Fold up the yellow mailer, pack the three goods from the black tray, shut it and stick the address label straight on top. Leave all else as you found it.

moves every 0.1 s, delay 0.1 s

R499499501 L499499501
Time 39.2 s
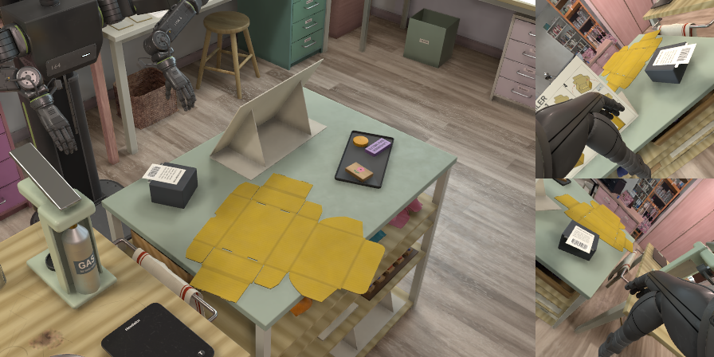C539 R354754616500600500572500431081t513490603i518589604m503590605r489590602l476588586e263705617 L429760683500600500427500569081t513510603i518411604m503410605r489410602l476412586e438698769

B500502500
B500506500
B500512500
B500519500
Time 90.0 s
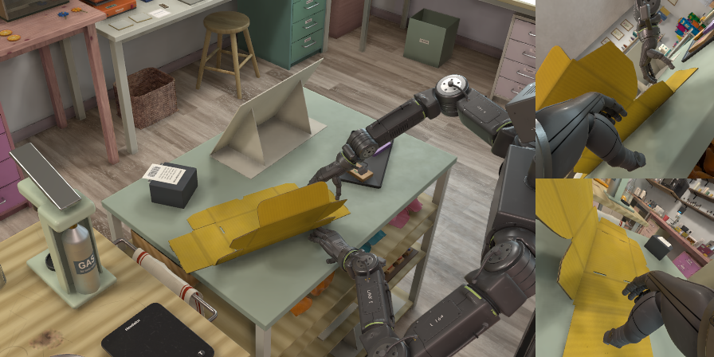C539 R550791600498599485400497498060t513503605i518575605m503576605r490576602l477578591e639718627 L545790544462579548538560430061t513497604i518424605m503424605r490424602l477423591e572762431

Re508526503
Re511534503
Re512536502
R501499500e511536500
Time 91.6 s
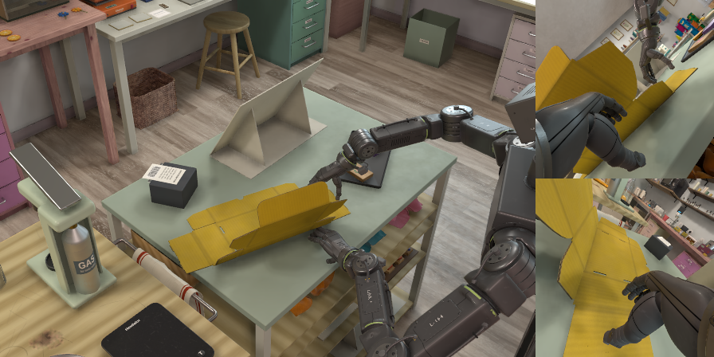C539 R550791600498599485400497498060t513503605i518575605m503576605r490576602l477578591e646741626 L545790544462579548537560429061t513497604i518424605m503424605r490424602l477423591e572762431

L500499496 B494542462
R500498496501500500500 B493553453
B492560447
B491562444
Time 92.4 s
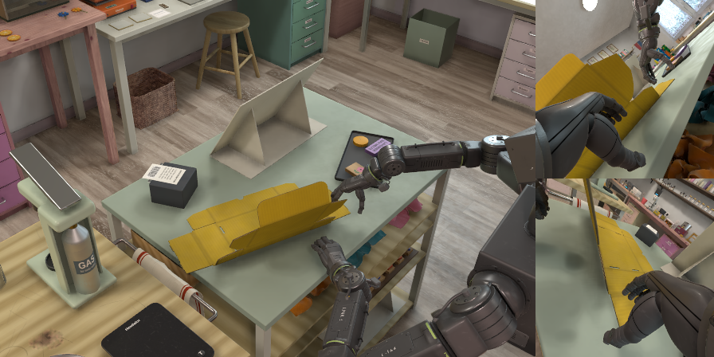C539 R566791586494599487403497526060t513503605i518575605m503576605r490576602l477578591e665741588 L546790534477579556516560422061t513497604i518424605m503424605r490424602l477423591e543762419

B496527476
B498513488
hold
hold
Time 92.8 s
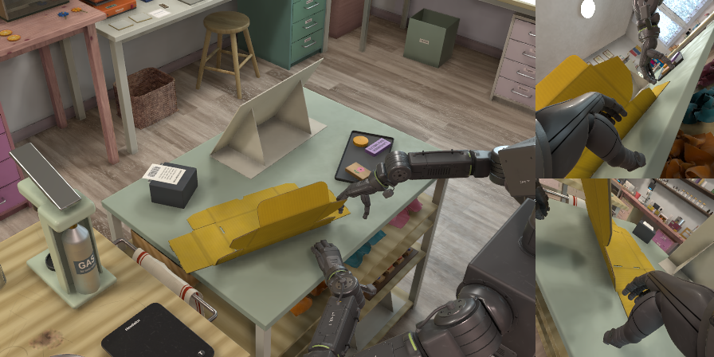C539 R569791582493599488405497532060t513503605i518575605m503576605r490576602l477578591e669741575 L545790531480579558512560421061t513497604i518424605m503424605r490424602l477423591e533762417

hold
hold
hold
hold
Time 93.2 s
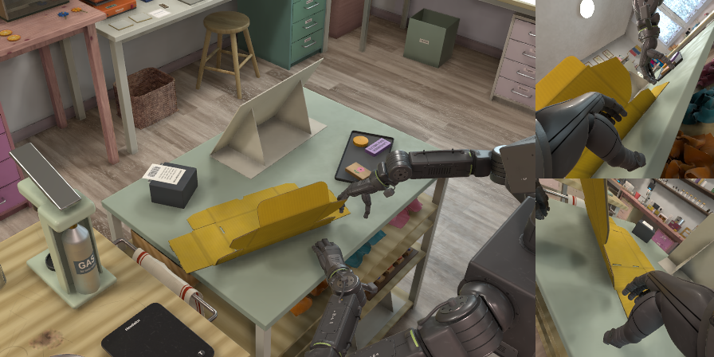C539 R569791583493599487405497531060t513503605i518575605m503576605r490576602l477578591e669741575 L546790532480579558512560421061t513497604i518424605m503424605r490424602l477423591e534762417

hold
hold
R492498504502490500500 L498500486493499500500
R484498508504479500500 L495501471486497499500
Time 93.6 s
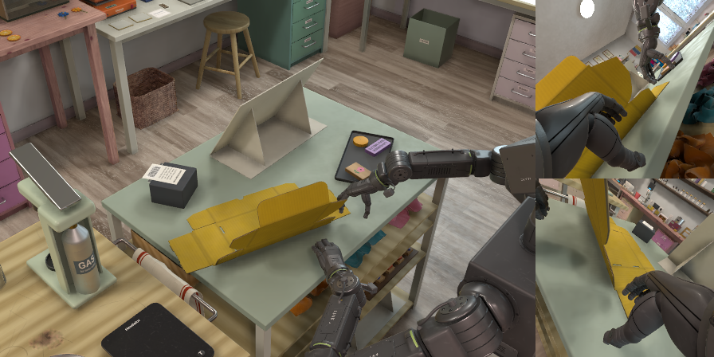C539 R569791583493599487405497531060t513503605i518575605m503576605r490576602l477578591e669741575 L546790532480579557512560421061t513497604i518424605m503424605r490424602l477423591e534762417

R477497510505470501500 L490504454478496498500
R476498509506467501500 L486507443473496496500
R476499506507466503500 L483508435470497493500
R477501504509466504500 L482508430470497491500
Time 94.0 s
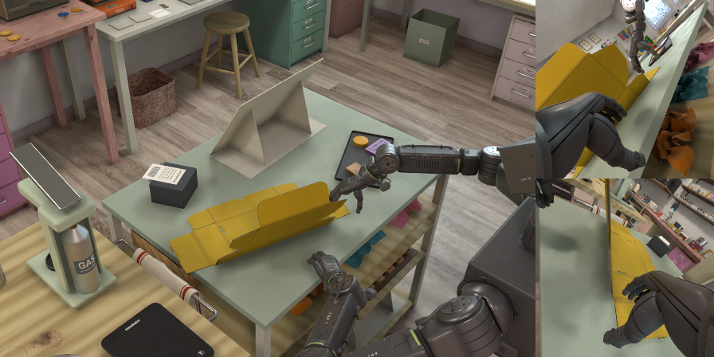C539 R563791586497600491400497502060t513503605i518575605m503576605r490576602l477578591e661741575 L542792518480590538516541410061t513497604i518424605m503424605r490424602l477423591e530754411

R475503501511466505500 L483506427471498489500
R472506498512467505500 L484503426473500488500
R467508496513470506500 L487499426475501487500
R465510493514475506500 L489494426478502486500
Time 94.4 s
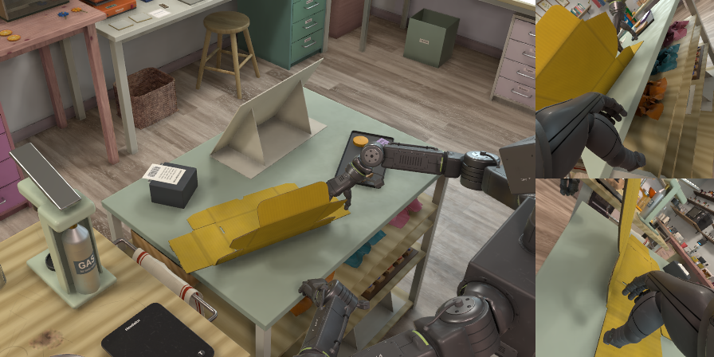C539 R555792588494600500406494466060t513503605i518575605m503576605r490576602l476578591e649743572 L536794495489599509520511403061t513497604i518424605m503424605r490424602l477423591e528740398

R469510488511483505500 L493489426481504486500
R477509482507490503500 L496485426483505486500
R489506478 L500481429486505487500
R499504477501498501500 L502480435488505488500
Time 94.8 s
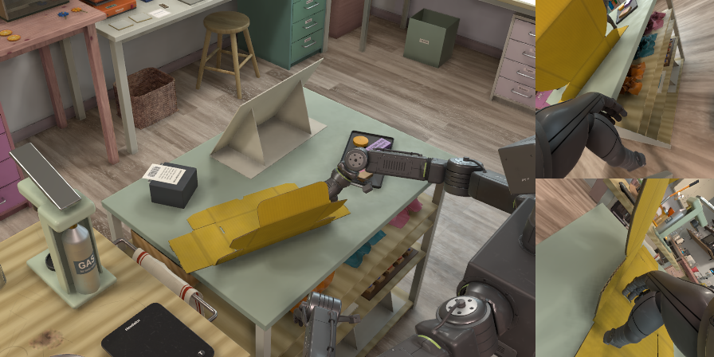C539 R545796584489599508414495448060t513503605i518575605m503576605r490576602l476578591e637745567 L534792472503599488517488402061t513497604i518424605m503424605r490424602l477423591e532729383

R506501477e513502505 L503482448491504490500
R510500477499500501500e517502507 L503486463494504493500
R511500475498500502500e518502507 L502491478496502495500
R512500473497500502500
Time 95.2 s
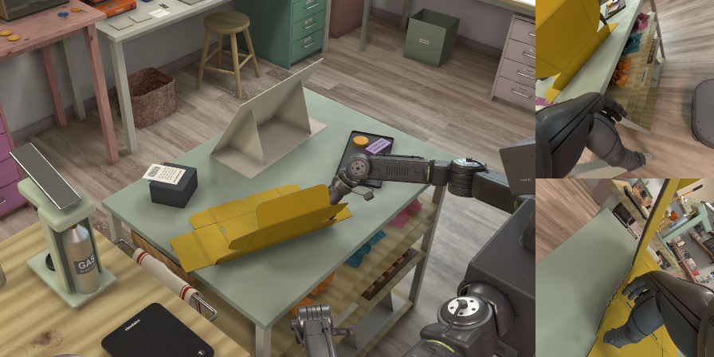C539 R546796577488599509415494448060t513503605i518575605m503576605r490576602l476578591e640746568 L534787456512597479510478403061t513497604i518424605m503424605r490424602l477423591e541722371

R513500469497499502500 L501497495
R512499465497499502500
R511499461497499502500
R509499459497499502500
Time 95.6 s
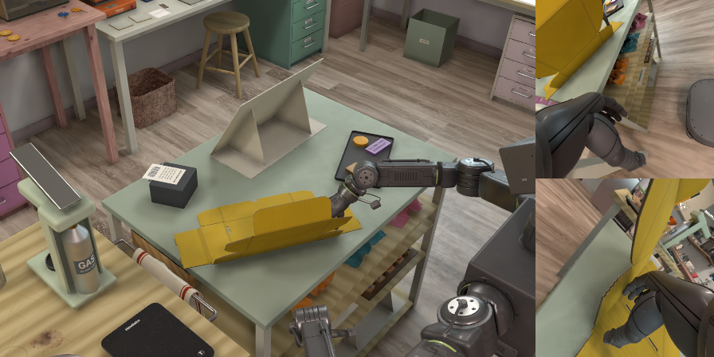C539 R549796567486599506415491448060t513503605i518575605m503576605r490576602l476578591e646747570 L534786454514596477510476403061t513497604i518424605m503424605r490424602l477423591e542721370

R507499459496499501500
R504499458496499501500
R502499459496499501500
R499499459497499502500
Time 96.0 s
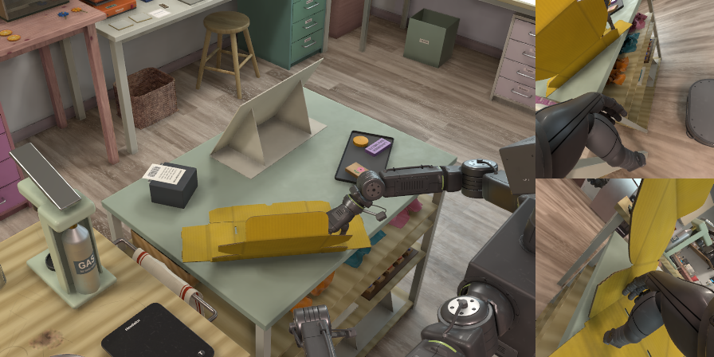C539 R550796555484599503416488447060t513503605i518575605m503576605r490576602l476578591e649748570 L534786454514596477510476403061t513497604i518424605m503424605r490424602l477423591e542721370

R497498461497499502500
R496499463497499502500e492502497
R495499467e491502496
R495499471498500502500
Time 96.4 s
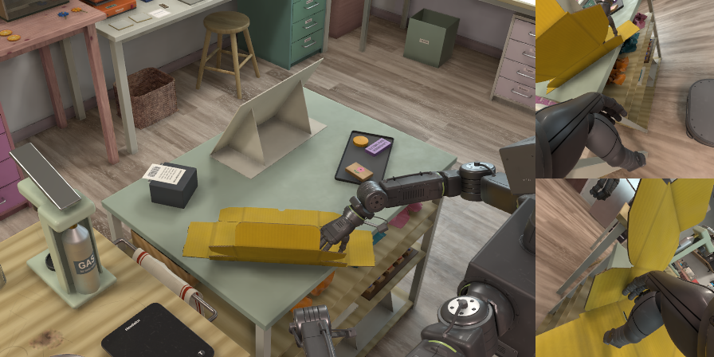C539 R549796543482598500417485447060t513503605i518575605m503576605r490576602l477578591e648750569 L534786454514596477510476403061t513497604i518424605m503424605r490424602l477423591e542721370

R495499476498500501500
R496499481
hold
hold
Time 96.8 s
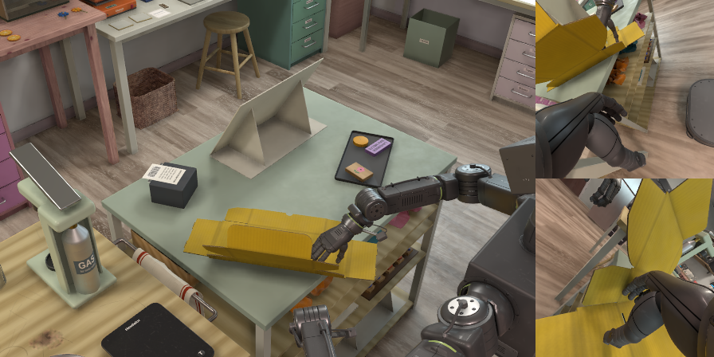C539 R547796535481598498417483447060t513503605i518575605m503576605r490576602l476578591e646751568 L534786454514596477510476403061t513497604i518424605m503424605r490424602l477423591e542721370

hold
R501499499
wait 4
L501499501
R502499501 L502499501
hold
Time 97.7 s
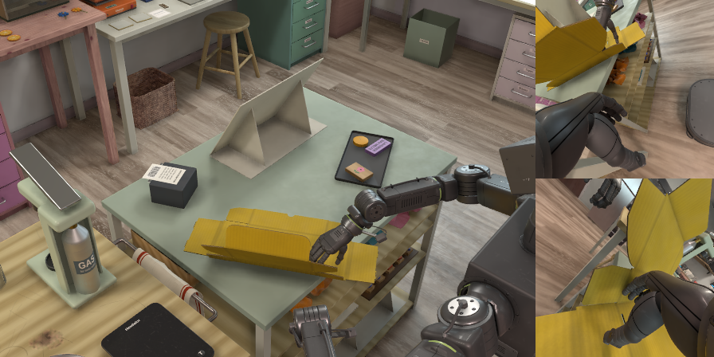C539 R547796534481598498417483447060t513503605i518575605m503576605r490576602l476578591e645751568 L534786454514596477510476403061t513497604i518424605m503424605r490424602l477423591e542721370

hold
hold
hold
R498499493499499501500
R495499486
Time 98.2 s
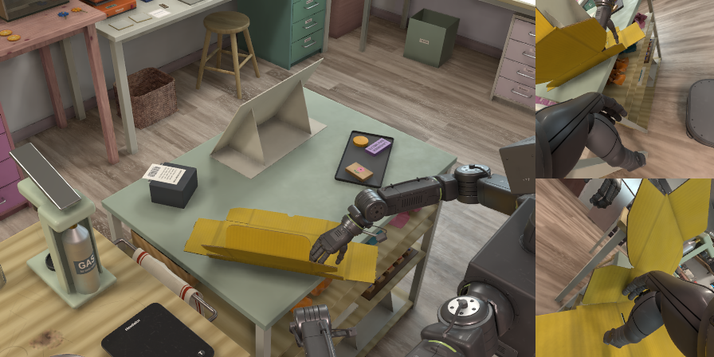C539 R547796534481598498417483447060t513503605i518575605m503576605r490576602l476578591e645751568 L535786454514596477510476403061t513497604i518424605m503424605r490424602l477423591e542721370

R492499478498499502500
R489499474
R486500470498500501500
R483500467498500501500
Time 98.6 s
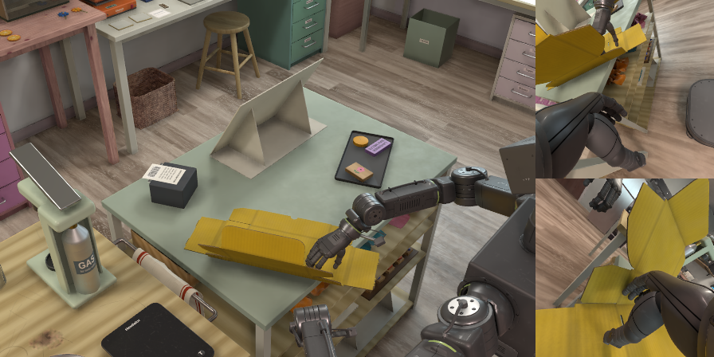C539 R544796529480598496418481447060t513503605i518575605m503576605r490576602l476578591e642752566 L535786454514596477510476403061t513497604i518424605m503424605r490424602l477423591e542721370

R480500466498499501500
R478499467498499500500 L501499501
R477499469 L503500505500501500500
R477498472 L505501511500501499500
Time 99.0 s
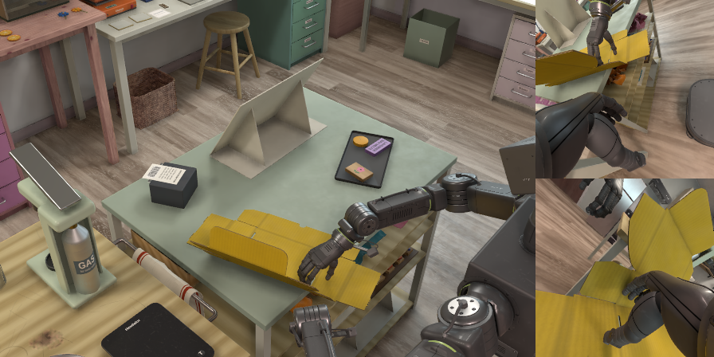C539 R538796519480598494418480447060t513503605i518575605m503576605r490576602l476578591e635754561 L535786454514596477510476403061t513497604i518424605m503424605r490424602l477423591e542721370

R479499476e474498483 L511503525501502498500
R482499480499499500500 L518505539502503496500
R487499487 L525505553502504495500e467519545
R493499494500499500500 L531504561503505494500e465519554
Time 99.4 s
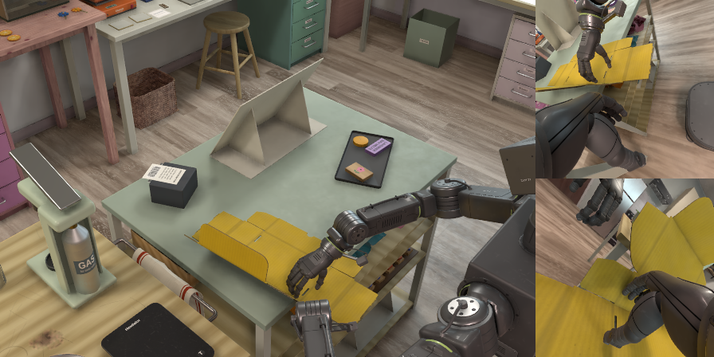C539 R531796511480598493418480446060t513503605i518575605m503576605r490576602l476578591e626754556 L537787460515596477508476403061t513497604i518424605m503424605r490424602l477423591e538723375

R496498508504499496500 L537502565504505494500e467519560
R498497520509497492500 L541500565504504495500
R498496530513496488500 L545498563505504496500
R498496534514495487500 L547498561505503496500
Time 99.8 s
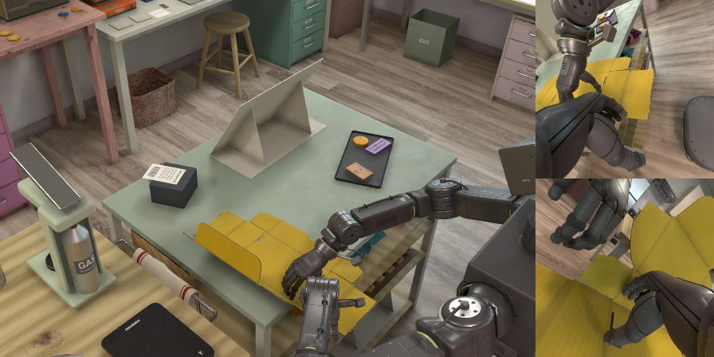C539 R529796512484599495418484445060t513503605i518575605m503576605r490576602l477578591e623752555 L547788479520596479501479402061t513497604i518424605m503424605r490424602l477423591e528729392

R498496536515495486500 L550498559506503498500
R498496535515495486500 L552499557507502499500
R499498532514495487500 L554505555508501502500
R499499527511496489500 L554512551510500504500
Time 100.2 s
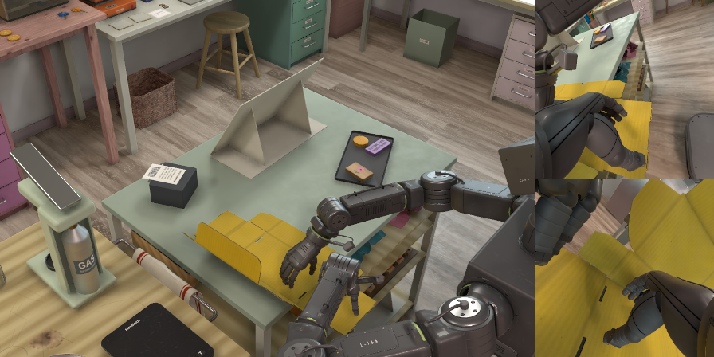C539 R528795523499599510421505439060t513503605i518575605m503576605r490576602l477578591e618745554 L562788498522596483497483401061t513497604i518424605m503424605r490424602l477423591e523736413

R500503518508497493500 L547525543510499506500
R501507509 L537534533510498507500e514535539
R501507504 L523538520507498506500e513530523
R501505501 L513534510505499504500
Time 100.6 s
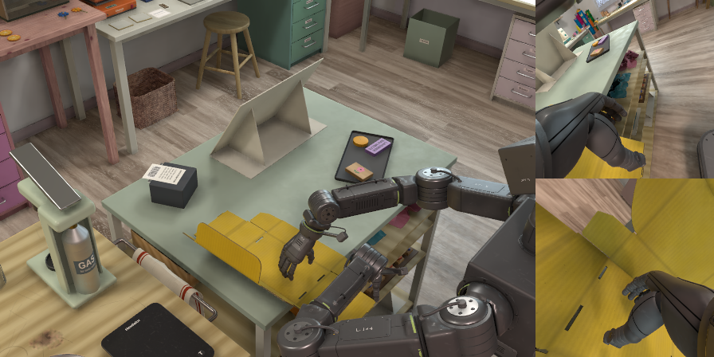C539 R528796530508598520424518438060t513503605i518575605m503576605r490576602l477578591e614742551 L576794512517598492498492400061t513497604i518424605m503424605r490424602l477423591e525745430

L506524503
hold
hold
hold
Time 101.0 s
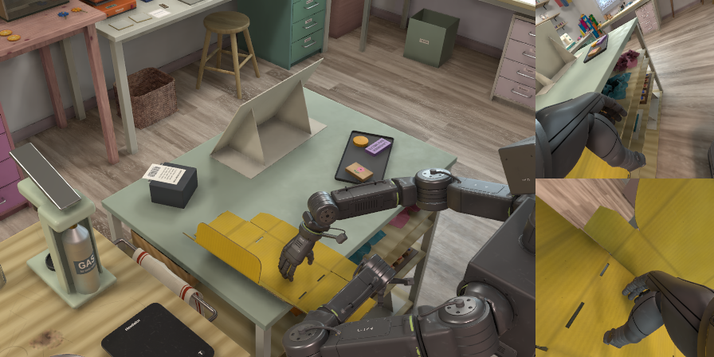C539 R528797531508598521424519438060t513503605i518575605m503576605r490576602l477578591e613742551 L579802515514599496499496400061t513497604i518424605m503424605r490424602l477423591e528751433

hold
hold
R502501499 L505499496497493501500
R502502499 L509497493494487502500
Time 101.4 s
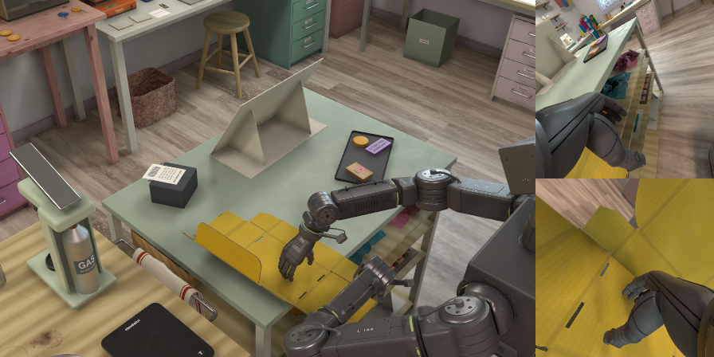C539 R528797531508598521424519438060t513503605i518575605m503576605r490576602l477578591e613742551 L579803515514599497499497400061t513497604i518424605m503424605r490424602l477423591e528752433

L510496490492484502500
L507496488493485503500
R502501501 L502497486494490502500
L498498484496495501500
